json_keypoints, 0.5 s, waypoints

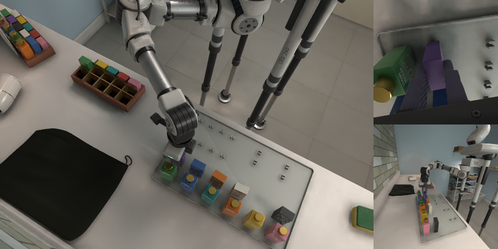R 685 131 77, 0 -1 -100, -95 -31 0, 21. Base. Camera 940 339 901, -37 -28 -89, -67 74 5
{"arm": {"points": [685.2, 132.3, 196.7, 704.6, 137.5, 76.6, 665.4, 124.7, 76.8]}, "base": [0.0, 0.0, 0.000]}

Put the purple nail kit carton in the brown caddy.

{"arm": {"points": [684.4, 119.3, 242.5, 693.9, 121.3, 122.5, 674.7, 115.1, 122.5]}, "base": [0.0, -0.2, 0.000]}
